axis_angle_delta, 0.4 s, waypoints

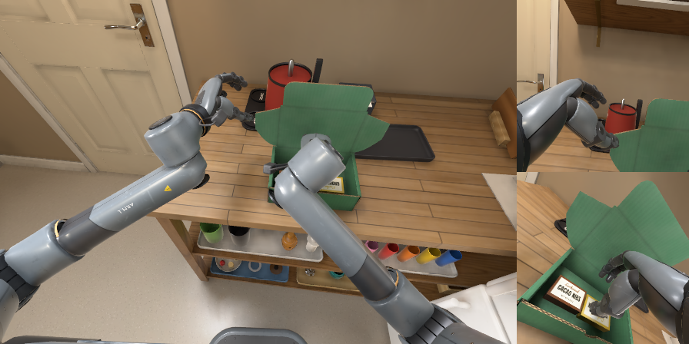R 530 -113 110, 18 -14 -97, 97 -14 20, 51, tips 17 13 124, 27 81 125, 6 81 125, -13 40 67. L 612 56 242, 51 -66 -55, -85 -28 -45, 67, tips 17 -3 124, 27 -85 125, 6 -88 125, -13 -40 67. Base. Head 2 52. Camera 126 4 592, 61 2 -79, 3 -100 0

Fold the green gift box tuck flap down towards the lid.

right position: -1.7 -5.4 6.6; rotation: 0.36 -0.81 -0.46 20.3; gripper: 3.9; thumb: 0.0 0.7 0.0; index: 0.0 -0.8 0.0; middle: 0.0 -0.8 0.0; ring: 0.0 0.0 0.0
left position: -3.3 -6.5 4.6; rotation: 0.69 -0.51 0.51 20.6; gripper: 4.2; thumb: 0.0 -1.3 0.0; index: -0.1 1.2 0.0; middle: 0.0 1.4 0.0; ring: 0.0 0.0 0.0
base: 0.0 0.0 0.0
